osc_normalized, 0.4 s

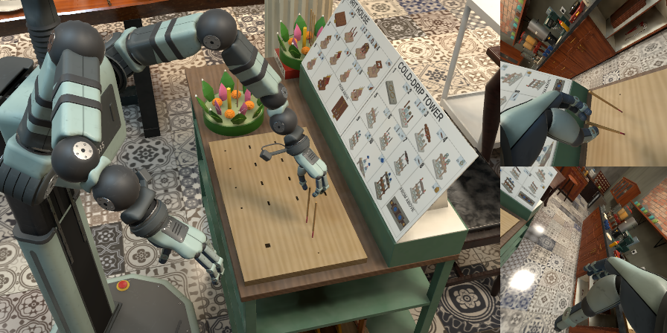R 443 -332 438, 0 0 -100, 100 0 0, 81, tips 13 -10 103, 18 89 104, 3 90 105, -11 90 102. L 584 167 157, 0 0 -100, -93 38 0, 20, tips 13 -24 104, 20 -56 105, 5 -56 105, -8 -34 55. Base. Camera 695 -876 1214, -19 71 -68, 97 24 -2

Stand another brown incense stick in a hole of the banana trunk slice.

[0.000, 0.000, 0.000, 0.000, 0.000, 0.000, -1.00, 0.000, 0.000, 0.000, 0.000, 0.000, 0.000, 0.000, 0.000, 0.000, 0.000, 0.000, 0.000, -0.002, 0.001, -0.004, 0.000, 0.000, 0.000, 0.71, 0.001, -0.021, 0.000, 0.005, 0.042, 0.002, 0.000, 0.036, -0.002, 0.000, 0.000, 0.000, 0.000, 0.000, 0.000]
